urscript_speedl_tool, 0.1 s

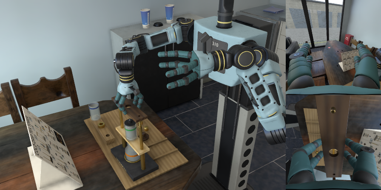R -95 656 1000, 1 100 -1, -85 0 -52, 49, tips 18 -32 130, 19 33 131, -19 33 131, -19 -32 131. L 49 347 722, -99 7 -11, -11 -3 99, 112, tips 19 66 131, 19 -66 131, -19 -66 131, -19 66 131. Base. Camera 992, -3 51 86, 100 6 0

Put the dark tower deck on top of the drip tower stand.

speedl(in_tool([0.000, 0.000, 0.000, 0.00, 0.00, 0.00]), a=5) # right
rq_move(177) # right
set_thumb([0.000, 0.000, 0.000]) # right
set_index([0.000, 0.000, 0.000]) # right
set_middle([0.000, 0.000, 0.000]) # right
set_ring([0.000, 0.000, 0.000]) # right
speedl(in_tool([0.000, 0.000, 0.000, 0.00, 0.00, 0.00]), a=5) # left
rq_move(0) # left
set_thumb([0.000, 0.000, 0.000]) # left
set_index([0.000, 0.000, 0.000]) # left
set_middle([0.000, 0.000, 0.000]) # left
set_ring([0.000, 0.000, 0.000]) # left
set_base([0.000, 0.000, 0.00])
